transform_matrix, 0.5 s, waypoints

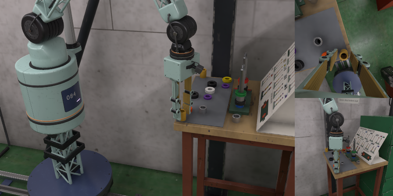R 732 -1 904, 0 0 -100, -22 -98 0, 48. Base. Camera 1267 -1086 1653, -47 73 -49, 86 51 -5
matrix: 0.976 -0.217 -0.003 0.732 -0.217 -0.976 -0.001 -0.001 -0.003 0.001 -1.000 0.904; gripper: 0.048
base: 0.000 0.000 0.000

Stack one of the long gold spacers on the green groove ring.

matrix: 0.978 -0.208 0.001 0.731 -0.208 -0.978 0.000 -0.001 0.001 0.000 -1.000 0.905; gripper: 0.025
